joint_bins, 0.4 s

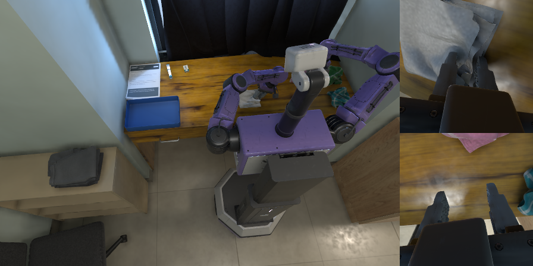R joints 146 41 14 98 -31 -70 34, 512 -355 142, 0 0 -100, 9 -100 0, 54. L joints 95 -18 58 55 -43 -106 100, 493 -57 22, 3 40 -92, -3 -92 -40, 26. Torso joints 667. Base. Camera -342 318 1179, 47 0 -88, -8 -100 -4

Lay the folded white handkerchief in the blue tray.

128 128 128 128 128 128 128 146 132 141 133 143 122 144 123 71 128 128 128 128
